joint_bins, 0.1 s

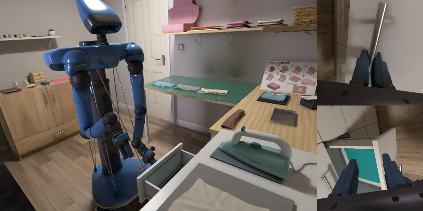R joints -3 -13 141 -1 -95 -88, 425 -206 769, 53 0 -85, -85 0 -53, 45. L joints -51 -10 84 -61 -49 -7, 441 4 556, 85 0 -53, 53 1 85, 12. Torso joints 494. Base. Camera 1133 -721 1380, -63 69 -36, 76 65 -6

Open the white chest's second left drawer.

128 128 128 128 128 128 122 127 128 128 128 127 128 0 128 128 128 128
